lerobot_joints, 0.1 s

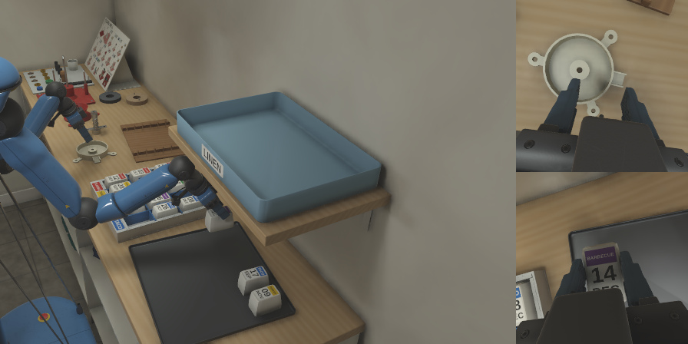R joints 18 22 100 6 -88 -10, 641 -369 142, 56 -6 -83, -11 -99 0, 46. L joints 30 -7 135 12 -108 -25, 398 349 112, 39 0 -92, 0 -100 0, 55. Torso joints 712. Base. Camera 21 -1544 1141, 45 71 -54, 86 -51 6
{"right_j1.pos": 17.8, "right_j2.pos": 21.5, "right_j3.pos": 100.1, "right_j4.pos": 6.4, "right_j5.pos": -87.8, "right_j6.pos": -9.7, "right_grip.pos": 49, "left_j1.pos": 30.2, "left_j2.pos": -6.8, "left_j3.pos": 134.8, "left_j4.pos": 11.9, "left_j5.pos": -107.6, "left_j6.pos": -24.5, "left_grip.pos": 58, "t1.pos": 711.6, "forward.pos": 0.0, "left.pos": 0.0, "turn_left.pos": 0.0}

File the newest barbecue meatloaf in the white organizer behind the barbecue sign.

{"right_j1.pos": 12.0, "right_j2.pos": 19.3, "right_j3.pos": 103.4, "right_j4.pos": 4.0, "right_j5.pos": -88.5, "right_j6.pos": -6.1, "right_grip.pos": 47, "left_j1.pos": 30.2, "left_j2.pos": -6.8, "left_j3.pos": 134.8, "left_j4.pos": 12.0, "left_j5.pos": -107.6, "left_j6.pos": -24.6, "left_grip.pos": 58, "t1.pos": 711.6, "forward.pos": 0.0, "left.pos": -0.1, "turn_left.pos": 0.0}
